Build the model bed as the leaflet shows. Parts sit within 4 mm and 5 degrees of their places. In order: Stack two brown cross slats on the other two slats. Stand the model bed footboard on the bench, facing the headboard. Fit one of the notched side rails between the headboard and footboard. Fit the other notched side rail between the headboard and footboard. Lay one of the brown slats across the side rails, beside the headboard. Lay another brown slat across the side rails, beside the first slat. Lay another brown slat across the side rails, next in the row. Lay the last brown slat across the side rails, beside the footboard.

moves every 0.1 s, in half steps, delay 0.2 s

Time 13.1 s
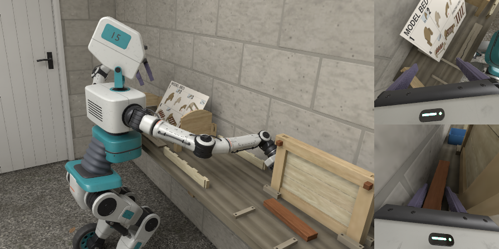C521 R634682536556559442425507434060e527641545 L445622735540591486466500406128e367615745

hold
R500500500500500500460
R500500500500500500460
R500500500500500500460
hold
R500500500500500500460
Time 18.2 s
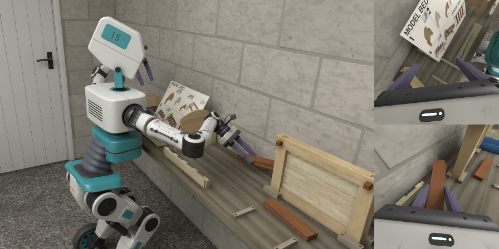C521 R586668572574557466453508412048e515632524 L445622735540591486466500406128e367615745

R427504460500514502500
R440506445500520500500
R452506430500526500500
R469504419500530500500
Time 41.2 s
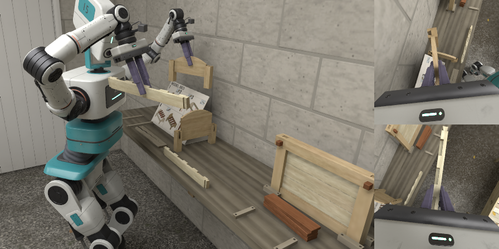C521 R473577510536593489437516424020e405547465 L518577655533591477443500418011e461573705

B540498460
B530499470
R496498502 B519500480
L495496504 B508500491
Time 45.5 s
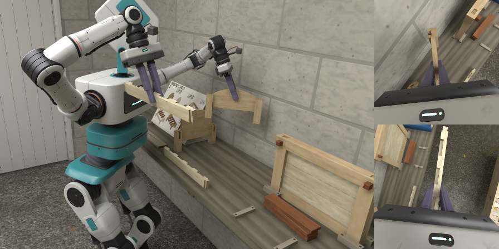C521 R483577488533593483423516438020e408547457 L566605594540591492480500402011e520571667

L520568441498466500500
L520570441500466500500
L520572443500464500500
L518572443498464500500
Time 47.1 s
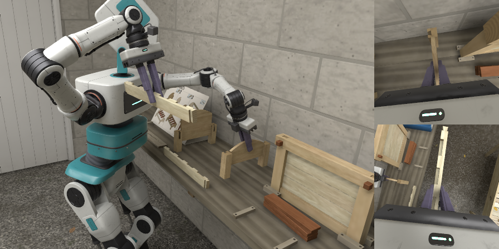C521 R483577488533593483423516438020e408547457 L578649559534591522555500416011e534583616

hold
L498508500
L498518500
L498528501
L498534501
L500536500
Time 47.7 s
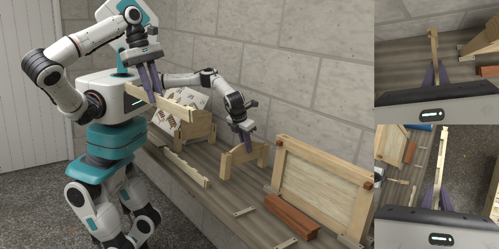C521 R483577488533593483423516438020e408547457 L578652559534591522555500416011e534584616

L500530498
L500518500
hold
L500500500
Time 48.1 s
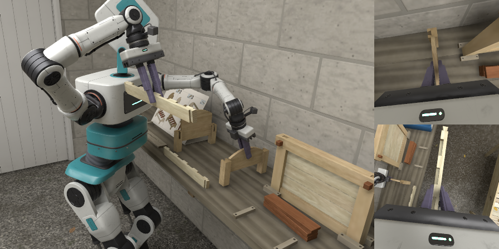C521 R483577488533593483423516438020e408547457 L578659559534591522555500416011e534588616

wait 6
L500500500500500500514
hold
hold
hold
hold
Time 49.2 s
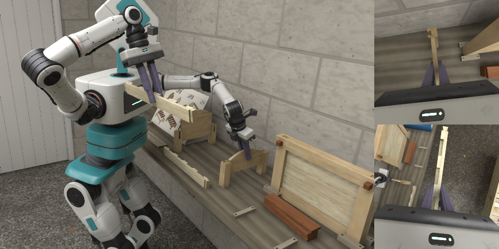C521 R483577488533593483423516438020e408547457 L578660559534591522555500416011e534589616

hold
hold
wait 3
R502502500500496500500 L496488499
R506506501500490500500 L494472499
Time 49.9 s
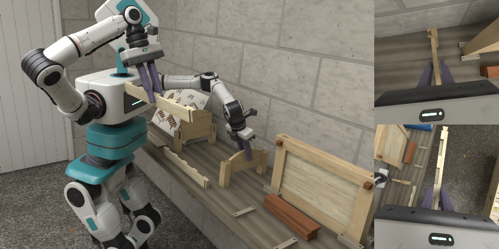C521 R483577488533593483423516438020e408547457 L578660559534591522555500416025e534589616

R508510500500482500500 L489450495e496470501
R510512500500476500500 L485432494e492456498
R513518499500470500500 L481416495500504500500e493456504
R515524499500464500500 L475410500500508500500e493458513
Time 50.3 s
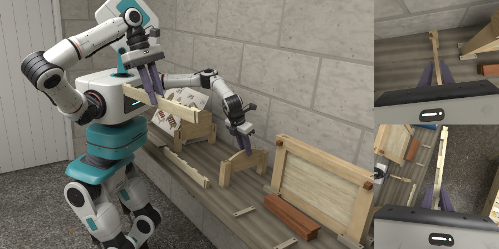C521 R484578488535593486430516430020e409549456 L576652559535591522554499416025e534585616

R516528500500462500500 L472416514500512500500e493458529
R519532498500464500500 L471424526502520500500
R519534496500464500500 L470434538502528500500
R519534496500464498500 L468442548500534500500
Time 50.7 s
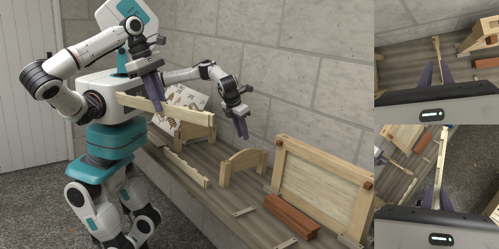C521 R488584488537593496452516414020e409555452 L570633560537591519548499412025e532575620

R519532496500464498500 L461450552500536500500
R517534496500464500500 L454454555502536500500
R520536494500464500500 L448458556502538500500
R522536495500464500500 L442462554502538500500
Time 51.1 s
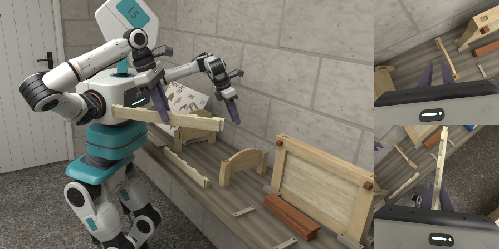C521 R492591487537593505474516405020e410562448 L564622569541591510527499404025e530570637

R522538495500464500500 L438464553501536502500
R522540493498464500500e510516494 L439466551501536502500
R523540489498464500500e512514494 L446470545502532500500
R523540491500464500500e516518493 L457476535502528500500
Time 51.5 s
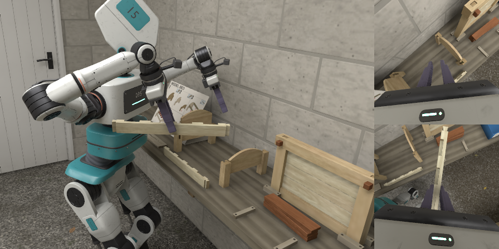C521 R497601486533593517506516401020e412567445 L550612583542591497494500400025e525569655

R523542491500464500500e520518494 L470484522501520502500
R523542491500462500500e521514497 L483490512501512502500
R521540490500462498500 L492494506
R519540490500464498500 L498498501
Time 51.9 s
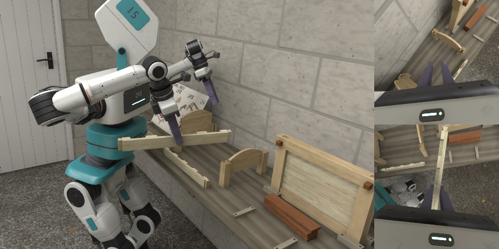C521 R501609484528593524530516406020e416571444 L542607589542590490477500403025e520570667

R516538492498468500500
R514532495498474500500
R507524497500482500500
R502514499500488500500
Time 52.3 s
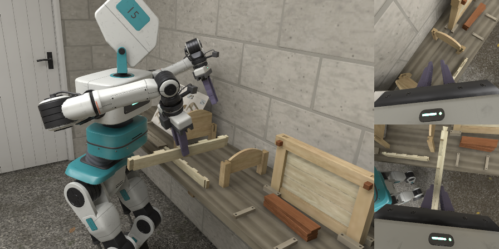C521 R506619482520593532556516419020e421574444 L540607590541591490474501403025e519570667

R502506499
hold
R500500500500500500500
hold
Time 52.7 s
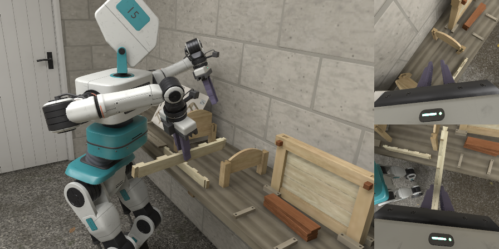C521 R507622482517593533562516424020e424575444 L541607590541591490475501403025e520570667

hold
B500500506
B501500516
R500498502 B503500527
R501498502 B504500538
L501500502 B505500548
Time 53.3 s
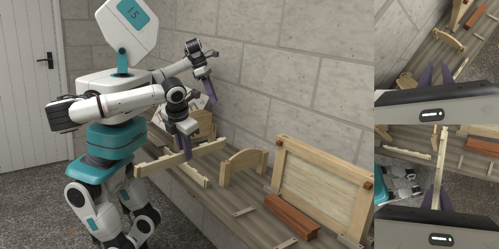C521 R509622483516593534564516425020e427576444 L540607592541591491477501403025e518570669

R501498503500498500500 B506500556
L499500502 B507501563
B507501569
B507500573
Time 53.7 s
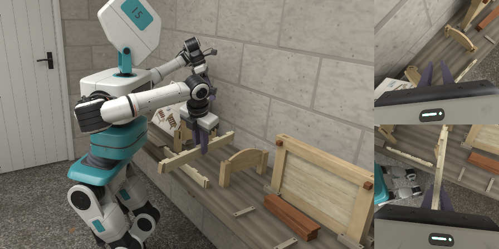C521 R521622494512593535573516433020e448575445 L539607606542591496488501401025e506570681

L499500502 B508500576
B508501577
B508501576
B507501574
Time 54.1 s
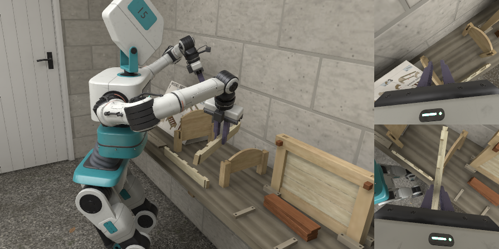C521 R542622520503593537587516454020e480575453 L532607632542591506513500401025e484570696

B507500570
B507500564
B506500557
B505500548
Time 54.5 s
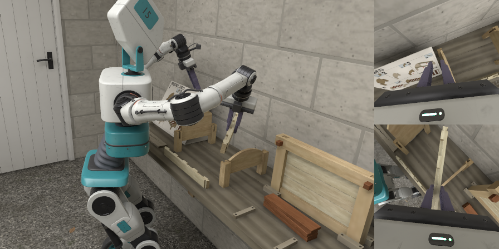C521 R554622545495593537595516472020e510575469 L522607653540591514533500406025e458570706

L499500498 B504500539
L501500497500500500500 B503500529
R501500497 B502500518
R501500497502502499500
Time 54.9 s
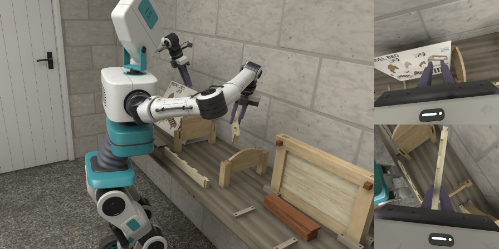C521 R561622566489593535598516488020e528575483 L510607668537591521548500412025e440570709

R500500496 L502498499
R499498498500500500500
R500498500 L500500500
hold
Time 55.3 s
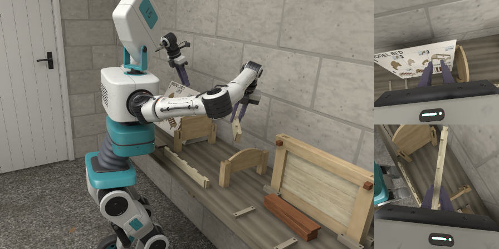C521 R562622572488593536598516492020e531576485 L507607671536591522552500415025e437570710

hold
hold
E492500
E472501
E441503
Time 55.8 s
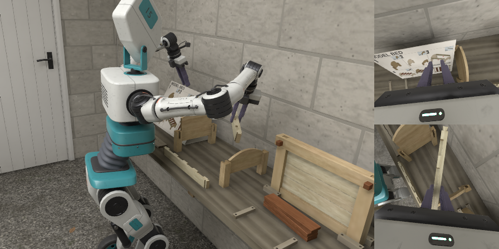C521 R562622571488593535598516492020e531576485 L507607671536591522552500414025e437570710

E408505
E381506
E364507
E359507
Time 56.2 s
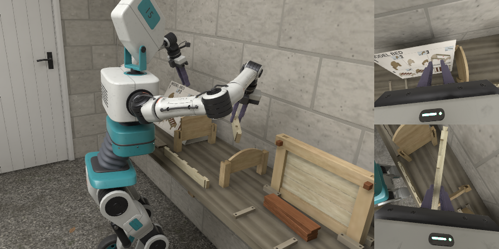C521 R562622571488593535598516492020e531576485 L507607671536591522552500415025e437570710

E368507
E388506
E419504
hold
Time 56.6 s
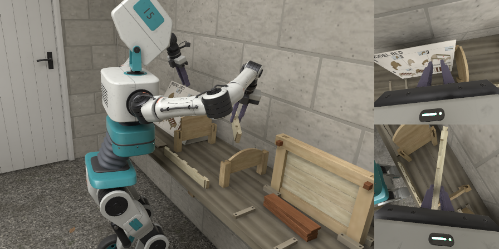C521 R562622571488593535598516492020e531576485 L507607671536591522552500415025e437570710

hold
hold
hold
hold
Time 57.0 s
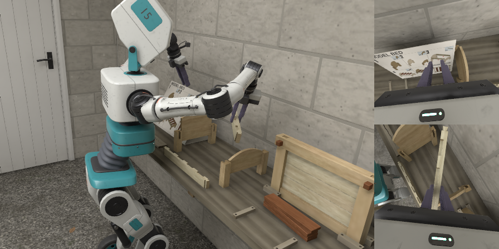C521 R562622571488593535598516492020e531576485 L507607671536591522552500415025e437570710

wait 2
R502502508500496498500
R507504516500492498500
R510510529500486496500
R514514543500480494500
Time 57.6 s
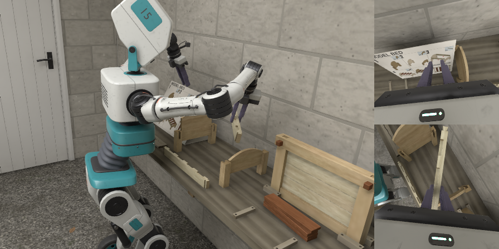C521 R562622572488593535599515493020e532576486 L507607671536591522552500415025e437570710

R517516555500474494500
R520520565502470492500
R522526571502468492500
R522532571504468492500
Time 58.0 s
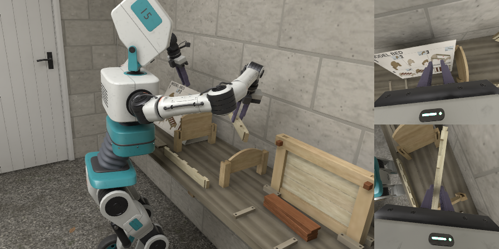C521 R565625581486593533599512509020e537575495 L507607671536591522552500415025e437570710

R522540571504470492500
R522544569503470490500
R520548567504472492500
R516548565504474494500
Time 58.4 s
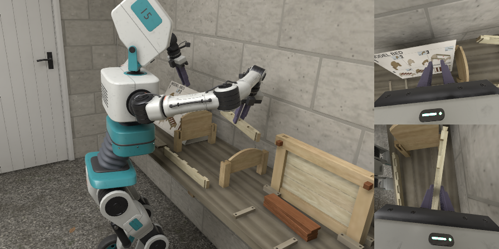C521 R570632597483594530594506533020e543578512 L507607671536591522552500415025e437570710

R509542558502480494500
R503534548502488494500
R500524532502494496500
R497514518
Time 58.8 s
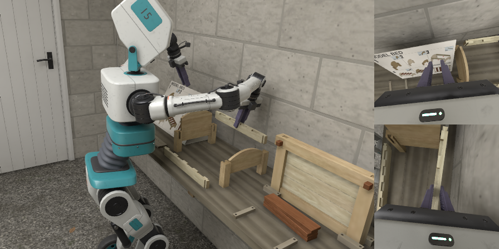C521 R573643611482594528586501551020e545583528 L507607671536591522552500415025e437570710

R498506508
R498502502500498500500
hold
hold
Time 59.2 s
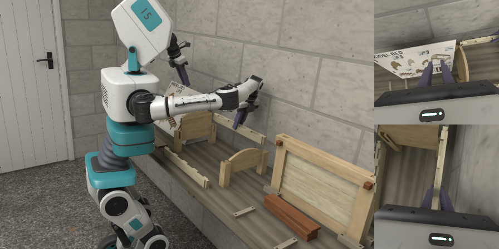C521 R573647616483594529585499553020e545585532 L507607671536591522552500415025e437570710

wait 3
R500508500500500502500e500500504
R500520500e500504502
R498528500
R498532500
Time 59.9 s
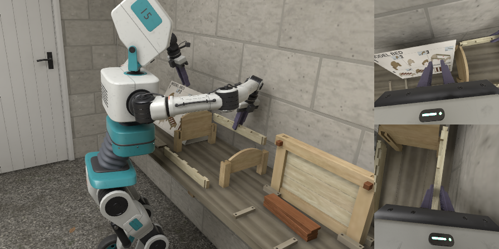C521 R573647616482594528584500554020e545585533 L507607671536591522552500415025e437570710

R500528500
R500524500500500502500
R500526498
R500534500
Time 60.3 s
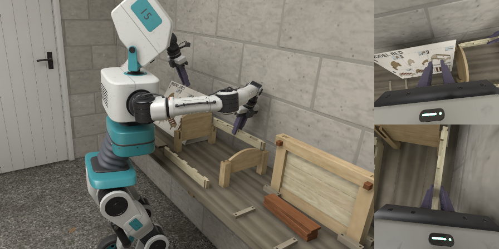C521 R572654616481594529584500554020e546588533 L507607671536591522552500415025e437570710

R500532500
R500530500
R502520500
R500510500
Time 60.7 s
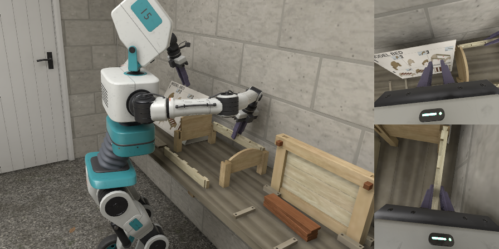C521 R572661616480594528584501554020e546592533 L507607671536591522552500415025e437570710

hold
R500502500
hold
hold
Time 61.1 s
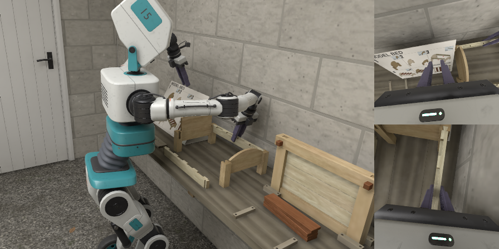C521 R572663616481594528584501554020e546593533 L507607671536591522552500415025e437570710

R500502500500500500514
hold
hold
hold
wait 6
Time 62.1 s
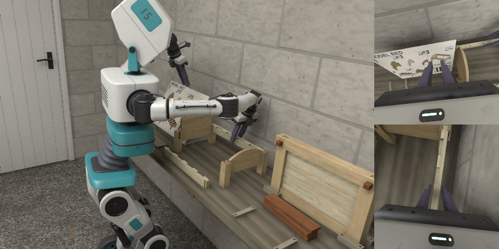C521 R572664616481594528584501554034e546593533 L507607671536591522552500415025e437570710

R502488498 L502502494500504500520
R506474492500502500500 L503504488500510500500
R509452483 L505508474500518500500
R513436479500502500500 L508512459500524502500
R515430475500508500500 L509518443500530502500
R514432473500514500500 L506526430500534500500
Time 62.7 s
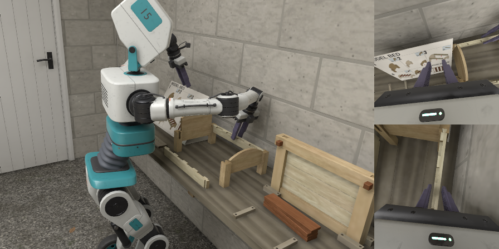C521 R573660615481594528584501554034e546590531 L508607669537591520547500412036e437571710

R511444475500520500500 L503530418500536500500
R505458480500528500500 L503534412500538500500
R505470482502534500500e494474460 L503536408498538500500e543494484
R505476484502536502500e492474460 L501538408498536500500
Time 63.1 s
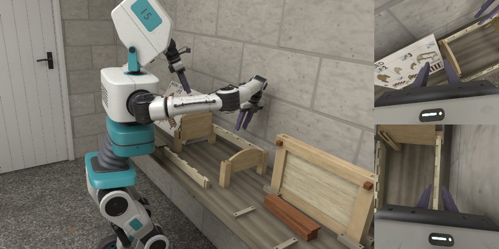C521 R576645609484594530588500547034e545584525 L509612655540591512525501403045e444571708

R503478484502538502500 L501540410500536500500
R503478484502538500500 L501544412500538500500
R503478486502538500500 L499552414498538500500
R503478484500538500500 L497560416498536500500
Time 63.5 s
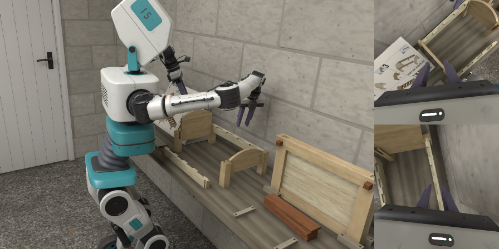C521 R577638605493594535598500519034e544578517 L510621633542591499494502400045e455570703

R503478484500538500500 L497564420498536500500
R503476482502538500500 L496568422498536500500
R501478476502538500500 L494572422500536500500e554532465
R496478470502536500500 L495572420500536500500
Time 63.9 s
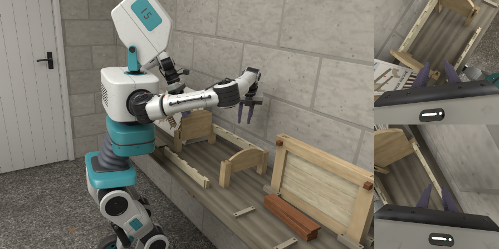C521 R578633601504593536599500489034e541574510 L509634614539591487466501406045e469575696

R494476460502536500500 L495570420500536500500
R491474452500538500500 L496570422498536500500
R487474447500538500500 L496570426498536500500
R485474445502538500500 L494570430500536500500
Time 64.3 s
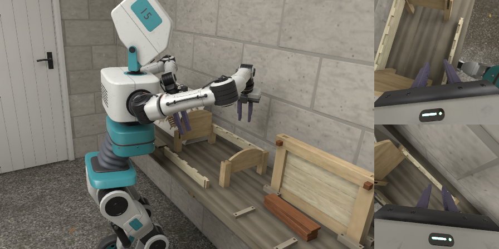C521 R577627595515592535592500461034e538570502 L508650596534591477441501419045e482583687

R485474443500538500500e472482460 L497564440500532500500
R487474443500538500500e470482462 L499554452500526500500
R485474443500538500500 L498538470498520500500
R485474441500538500500 L499524482498512500500
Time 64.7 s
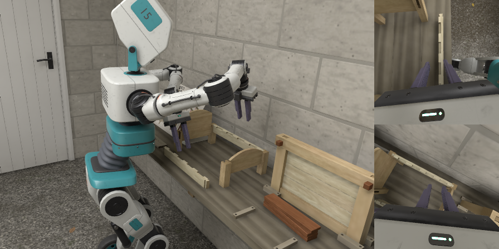C521 R574622582525592530577500436034e532567492 L507666581526591469422501438045e490594676

R485474443500538500500 L500512492500506500500
R485474443500538500500 L500504498
R485476441500538500500
R483480443500538498500
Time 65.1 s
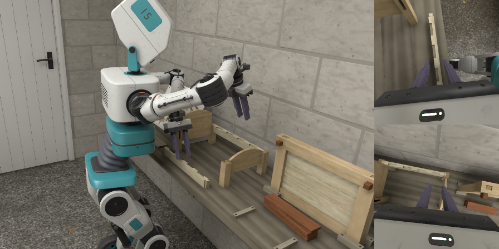C521 R571616570533592522555500417034e526565484 L507672576522591466416501446045e492598673

R481492449500538498500
R479504453500538500500
R476520457500538500500e487500487
R472534464498536500500e489498491
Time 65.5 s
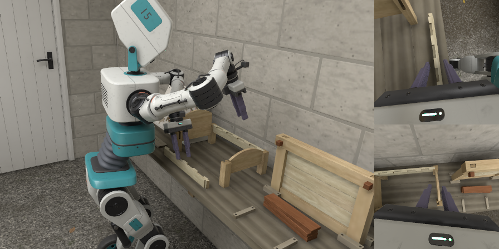C521 R567612557540591512529500404034e521566478 L507672576522591466416501446045e492598673

R474538471498532500500
R479534477500528500500
R483526483500522500500
R489516489500514500500
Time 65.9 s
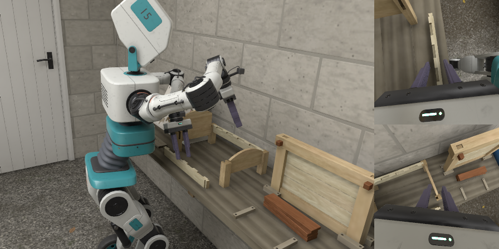C521 R561618549542591501502500400034e519566475 L507672576522591466416501446045e492598673

R494508496
hold
R500500500
hold
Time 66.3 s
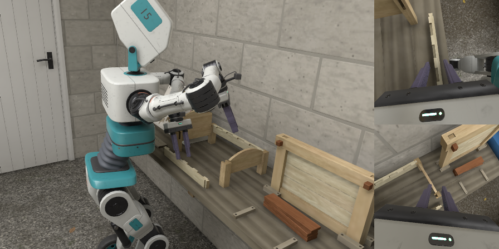C521 R559622546542591496490500400034e519567475 L507672576522591466416501446045e492598673

R500500500 L500502500
L502508498e502500496
L502518496e504502492
L504530492
L504538492
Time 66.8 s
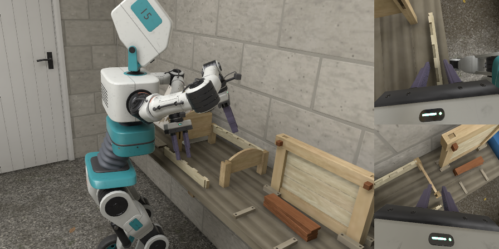C521 R559622546542591496490500400034e519567475 L507673576522591466416501446045e492598673

L506538492
L504534492
L502524494
L502514498
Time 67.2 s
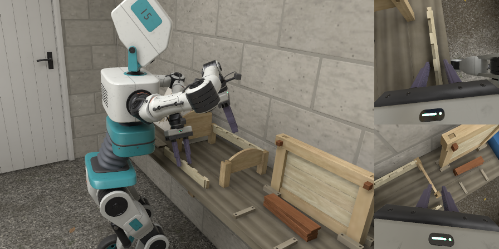C521 R559622546542591496490500400034e519567475 L508681574522591466416501446045e493602670

L502506500
hold
hold
L500500500500500500460
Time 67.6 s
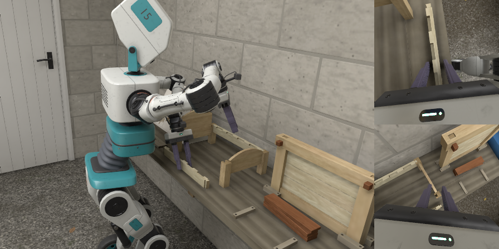C521 R559622546542591496490500400034e519567475 L509684573522591466416501446045e493605669

L500500500500500500460
L500500500500500500460
hold
L500500500500500500473
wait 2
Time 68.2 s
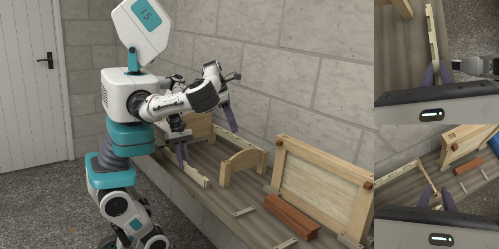C521 R559622546542591496490500400034e519567475 L509684573522591466416501446019e493605669

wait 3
R506504494500506500540 L498490502
R511508483500510500500 L498476504
R520516469500518500500 L499454510
R531524452500524500500 L497434514
R541534438500530500500 L495418520
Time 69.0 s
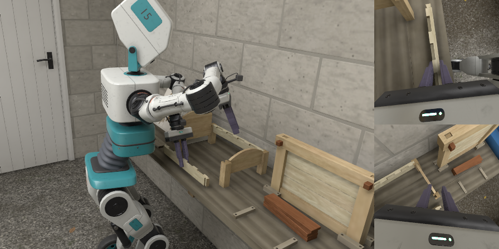C521 R561623544542591494485500401035e519568474 L508680574522591466416501446019e493603670

R550540427498534498500e493526480 L499410524e486438527
R554542423498536498500e493524482 L509408524
R554544423500536498500e495526486 L523414523
R556548425500536498500e502532492 L541432518500498500500
